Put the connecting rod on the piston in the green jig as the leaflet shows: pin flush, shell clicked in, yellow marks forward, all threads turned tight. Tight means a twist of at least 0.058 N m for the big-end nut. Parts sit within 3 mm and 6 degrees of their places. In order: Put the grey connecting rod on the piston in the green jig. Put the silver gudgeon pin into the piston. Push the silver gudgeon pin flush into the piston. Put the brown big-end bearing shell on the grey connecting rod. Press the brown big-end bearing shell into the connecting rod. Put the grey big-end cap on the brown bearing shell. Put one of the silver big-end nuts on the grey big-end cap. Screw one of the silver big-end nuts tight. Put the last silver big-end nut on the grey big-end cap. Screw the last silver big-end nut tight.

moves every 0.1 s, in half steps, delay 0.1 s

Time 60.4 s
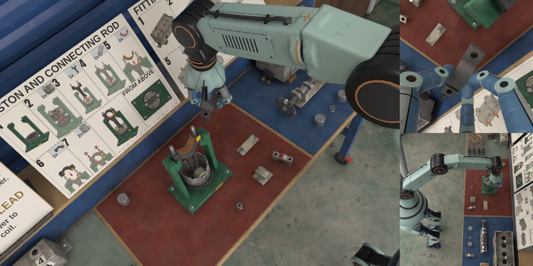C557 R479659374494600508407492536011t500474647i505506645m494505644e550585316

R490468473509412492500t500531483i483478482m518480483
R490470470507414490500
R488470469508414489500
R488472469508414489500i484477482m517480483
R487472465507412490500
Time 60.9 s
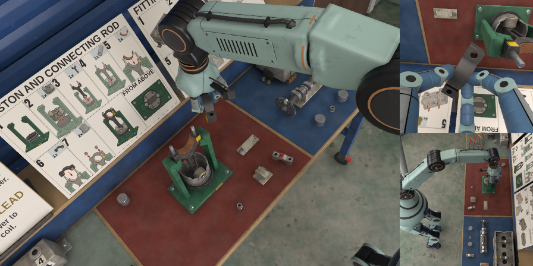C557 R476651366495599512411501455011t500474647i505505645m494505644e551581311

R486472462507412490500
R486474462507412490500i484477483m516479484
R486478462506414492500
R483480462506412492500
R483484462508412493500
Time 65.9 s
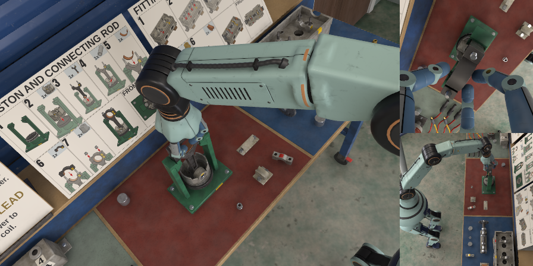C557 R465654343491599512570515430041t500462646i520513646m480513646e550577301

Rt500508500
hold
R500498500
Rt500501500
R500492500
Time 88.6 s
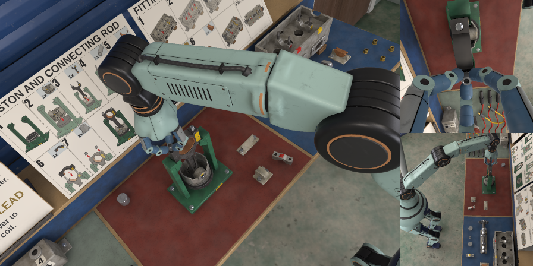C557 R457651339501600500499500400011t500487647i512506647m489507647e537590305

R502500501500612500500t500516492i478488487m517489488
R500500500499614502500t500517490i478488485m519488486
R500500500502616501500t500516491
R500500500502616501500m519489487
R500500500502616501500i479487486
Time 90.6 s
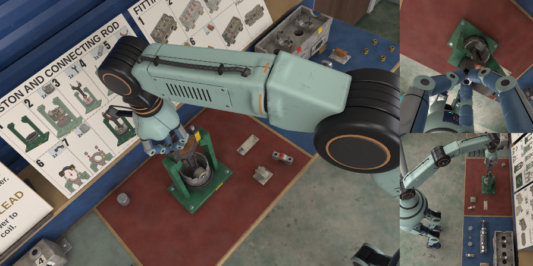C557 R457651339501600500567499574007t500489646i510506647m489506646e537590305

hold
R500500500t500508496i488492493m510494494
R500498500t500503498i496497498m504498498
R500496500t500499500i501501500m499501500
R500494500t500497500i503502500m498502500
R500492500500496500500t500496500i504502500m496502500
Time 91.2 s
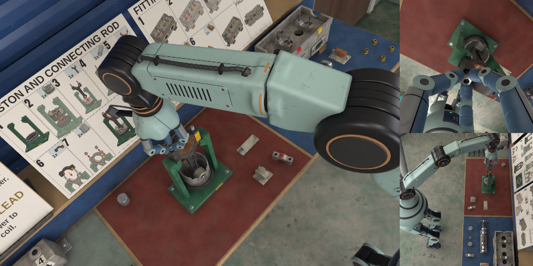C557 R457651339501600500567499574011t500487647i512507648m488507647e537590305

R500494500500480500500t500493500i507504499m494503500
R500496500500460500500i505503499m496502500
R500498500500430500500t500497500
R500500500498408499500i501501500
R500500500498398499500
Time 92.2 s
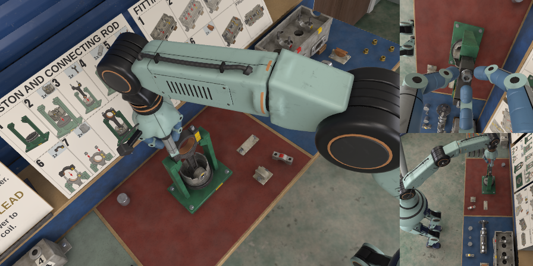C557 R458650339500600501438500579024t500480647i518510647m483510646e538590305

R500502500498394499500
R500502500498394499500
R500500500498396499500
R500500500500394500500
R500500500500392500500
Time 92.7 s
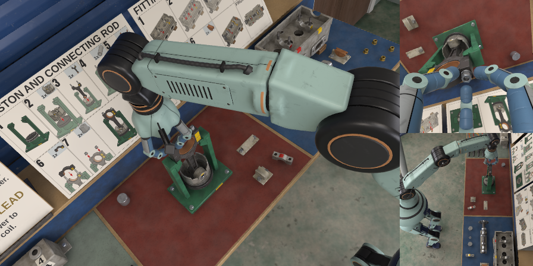C557 R458650339501600500400501491024t500480647i518510647m483510646e538590305

R502500501500392497500
R500500500500394497500
R499500502500396500500
R500500500500394500500
R500500500498394499500
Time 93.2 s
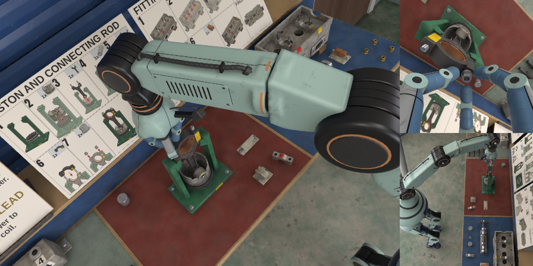C557 R458650339501600500455501411024t500480647i518510647m483510646e538590305

R500500500498394499500
R499502502500402500500
R500506500500438500500
R501508498
R500506500
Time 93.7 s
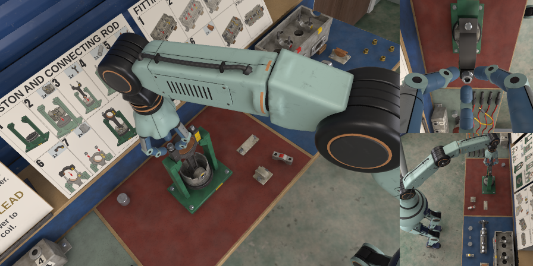C557 R458651339501600500530500405024t500480647i518510647m483510646e537590305

hold
hold
hold
R498500499500492500500t500505500i496497500m504498500
R498500499500486500500
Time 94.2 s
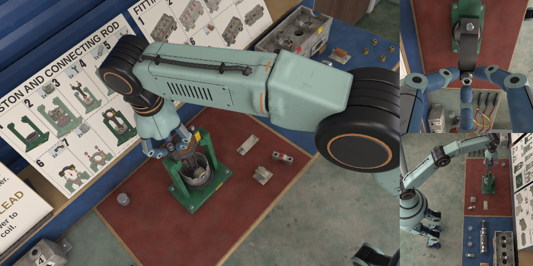C557 R458651339501600500532500405022t500481647i517510647m483510647e537590305

Rt500505500i496497500m504498500
Rt500505500i501500500m504497500
R500500500500508500500t500505500i501500499m504497500
R500502500500518500500t500503500m504497500
R500502500500536500500i499499499m501500499
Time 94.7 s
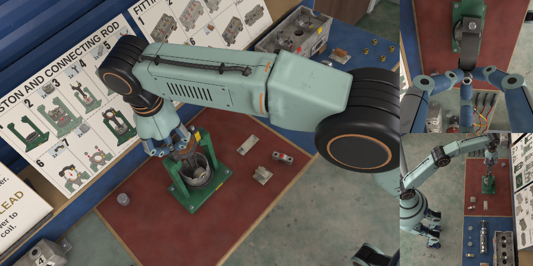C557 R457651339501600500530500405013t500488647i516509646m489507647e537590305

R500500500500556500500t500507496i491495496m508495495
R502500501500582500500t500513493i484491492m515491490
R502500501502602501500t500517490i480489488m519487486
R501500498502614501500i483490490m518488487
R501500498502614501500
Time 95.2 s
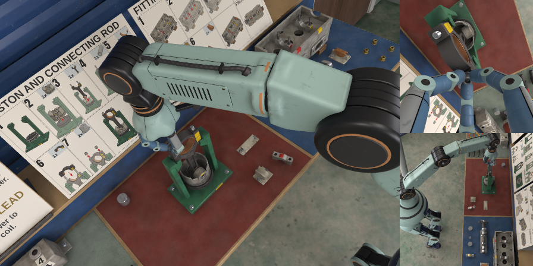C557 R458651339501600500451501413007t500490646i511507645m490506646e537590305

R501498498500614500500m518488488
R498498499500616500500
R498500499502616501500
R501500498502616501500
R500500497500616503500
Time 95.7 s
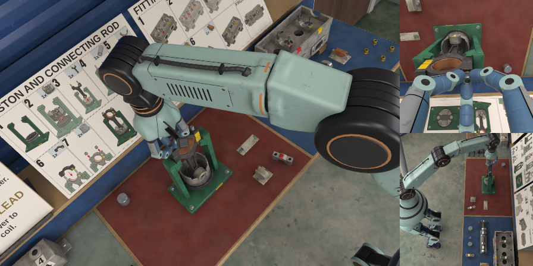C557 R458651339501600500400501503007t500490646i511507645m490506646e537590305

R498500499500618503500
R498498499502618501500
R498498499500616500500
R497500500502616501500
R499500502502614501500
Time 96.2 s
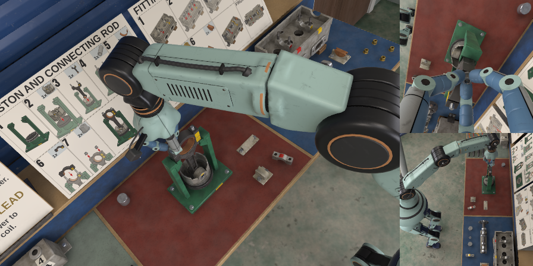C557 R458651339501600500458500591007t500490646i511507645m490506646e537590305

R500500500502614501500
R500500500502616501500i485490490m518487487
R500500500502616501500
R499500502500608503500
R499500502502568501500
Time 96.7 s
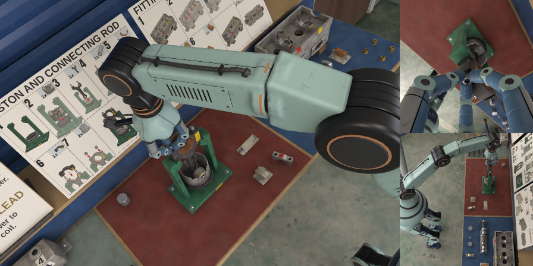C557 R457651339500600500564500577007t500489646i511507645m490505646e537590305

R502498501500524500500
Rt500513493i488492492m515489490
Rt500510495i490493494m512491492
R500500500
Rt499511494
R500498500t500506497i495497497m506495496
R500496500t500501500i499500500m501500500
R500494500t500498500i502501500m498501500
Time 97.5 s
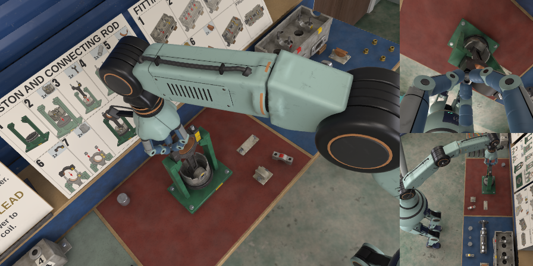C557 R458651339501600500567500574008t500488647i512507645m489505646e537590305

R500492500t500496500i503502500m497502500
R500492500500490500500t500493499i506503500m495503499
R500496500500472500500t500493500i506503501m495503500
R500498500500446500500t500496500i502501501
R500500500498418499500i500500501
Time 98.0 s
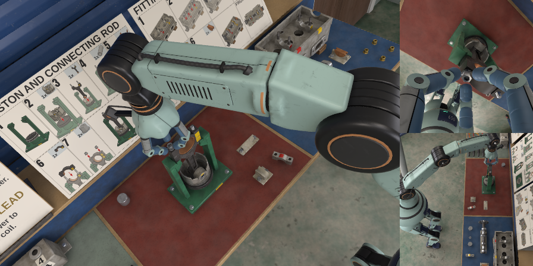C557 R457650339500600500555500584022t500481647i517510646m484509646e538590305

R500500500498400499500
R500500500500394500500
R500500500500394500500
R503500500498394499500
R502500501500394497500
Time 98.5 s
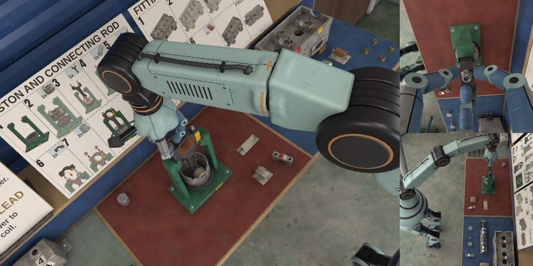C557 R458650339500600500464500593023t500480647i517510646m483509646e538590305

R500500500500394500500
R500502500498394499500
R500500500498394499500
R500500500500396500500
R500500500500394500500
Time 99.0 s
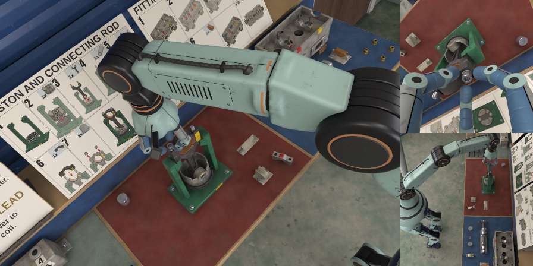C557 R458650339500600500402500520023t500480647i517510646m483509646e538590305

R500500500498394499500
R499500502498394499500
R499500502501394498500
R500500500501394498500
R501500498498394499500
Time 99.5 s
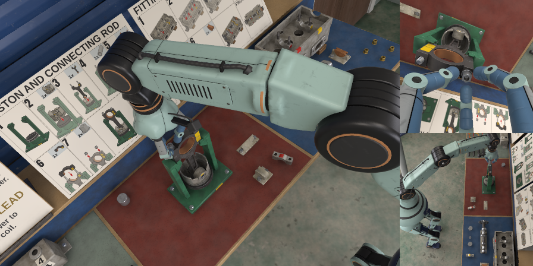C557 R458650339501600500430501429023t500480647i517510646m483509646e537590305

R500500500498394499500
R499500502500396500500
R500502500500394500500
R500504500498416499500
R500508500500462500500
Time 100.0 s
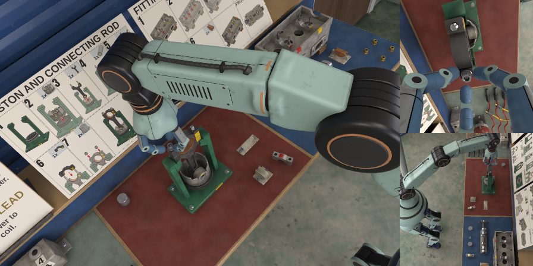C557 R458650339501600500521500402023t500480647i517510646m483509646e537590305

R500510500
R500504500500500500500
R500500500
hold
hold
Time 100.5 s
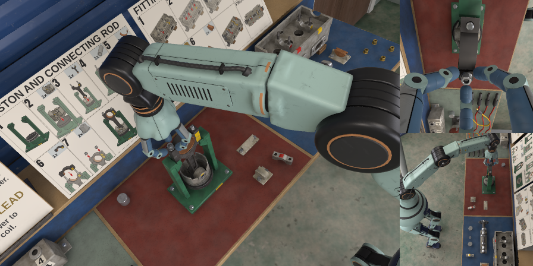C557 R458651339501600500530500405023t500480647i517510646m483509646e537590305

R500500500500494500500t500505500i496498500m504498500
R500500500500488500500
Rt500505500i496498500m504498500
R500500500500500500500t500505500i501500500m504498500
R497500500500508500500t500505500i501500500m504498500
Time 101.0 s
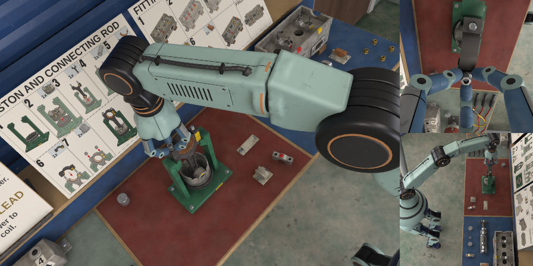C557 R458651339501600500535500406015t500486647i514509647m487507647e537590305

R497500500500518500500t500501500m504498500
R500500500500536500500t500501499i498498499m501499499
R501500498500556500500t500507497i491494496m507495496
R502500501502582501500t500512494i486492492m512492492
R502500501502604501500
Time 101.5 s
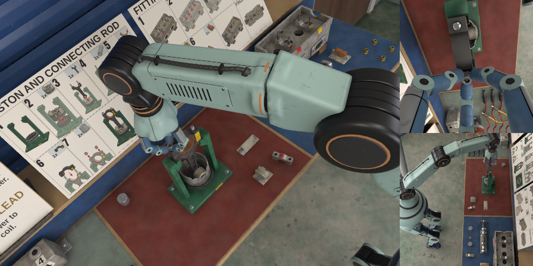C557 R457651339501600500491500400009t500489647i512507646m490507646e537590305

R501500498500612500500t500512494i488493493m514491491
R501498498500616500500t500513493i486491492m515490490
R500498500502616501500t500514492i484490490m517489488
R500498500502616501500t500515491i483490489m517488487
R501498498502616501500t500515492m517488488
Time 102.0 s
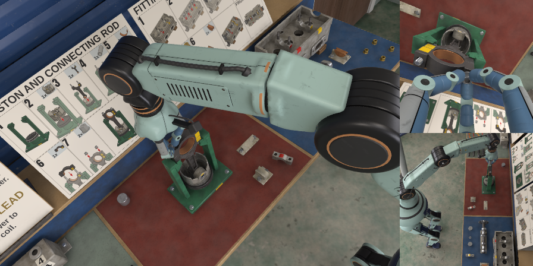C557 R458651339501600500408501461007t500490646i511507645m490506646e537590305

R501498498500616503500
R500498500500616503500
R500498500500616500500
R500498500500616500500
R498498499502614501500
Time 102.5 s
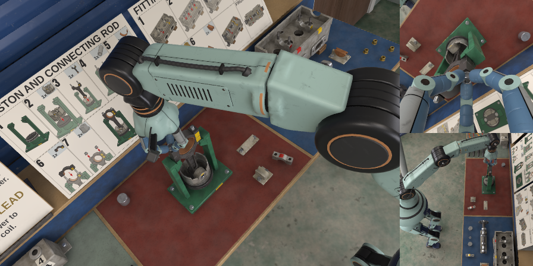C557 R458652339501600500424501564007t500489646i511507645m490506646e537590305

R500498500502614501500
R500498500502616501500
R500498500502616501500
R500498500502614501500
R500498500502616501500
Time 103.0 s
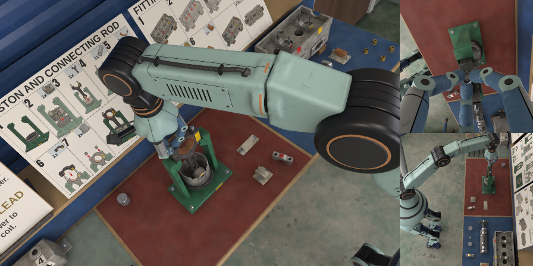C557 R458652339501600500532500595007t500489646i511507645m490506646e537590305

R500498500502608501500
R500498500502566501500
hold
R500498500500504500500t500513493i487491492m514489490
Rt500511494i490493494m511490492
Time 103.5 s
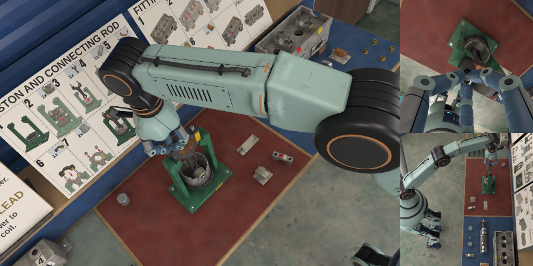C557 R457652339501600500567499574007t500489646i511507645m490506646e537590305

hold
hold
hold
R502496501
hold
hold
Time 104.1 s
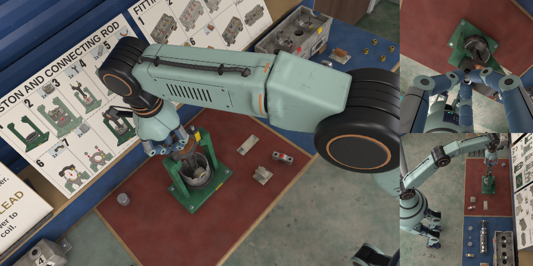C557 R458651339501600500567499574008t500489646i511507645m489505646e537590305

hold
R500494500t500506497i495496497m506495496
R500492500t500501500i499500500m501500500
R500490500t500498500i502501500m498501500
R500490500500496500500t500496500i504502500m497502500
R502494501500480500500t500493499i506503500m495503499
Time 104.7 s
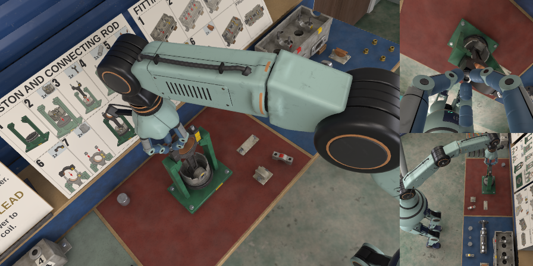C557 R457650339501600500566499575012t500486647i512508645m487507646e537590305

R502498501500460500500i504502501m495503500
R500498500500432500500t500496500
R500500500498406499500
R500500500498396499500i501500500
R500502500498394499500
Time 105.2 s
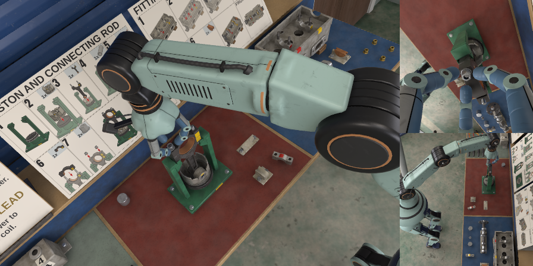C557 R458649339501600500503500600023t500480646i517510646m483509646e537590305

R501500498498394499500
R500500500500394500500
R500500500500394500500
R500500500498394499500
R500500500498394499500
